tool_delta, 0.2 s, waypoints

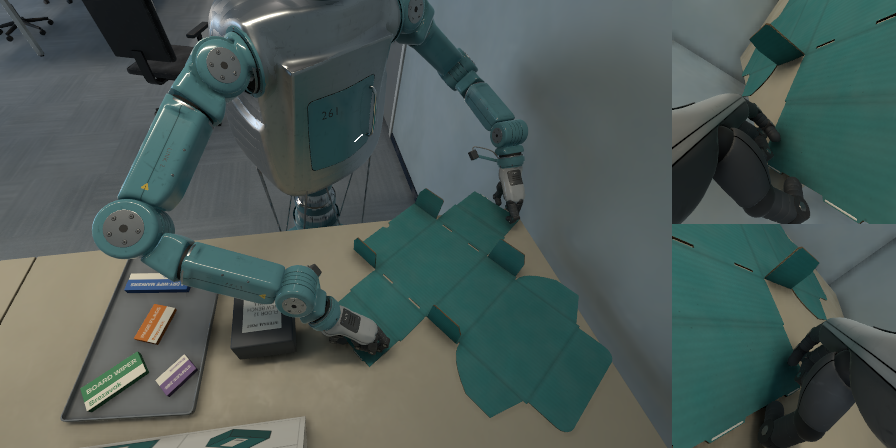R 48 683 210, 5 99 -13, 97 -8 -24, 30, tips 14 15 107, 16 78 107, 6 43 74. L 478 682 581, 13 99 -7, -10 9 99, 30, tips 14 -16 107, 16 -78 108, 6 -43 74. Base. Camera 1464, 0 78 62, 100 0 0

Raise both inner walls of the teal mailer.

R502504486500500500499t503501500i500500500m500500500 L502497487500500500499t503500500i500500499m500500500 B500500500
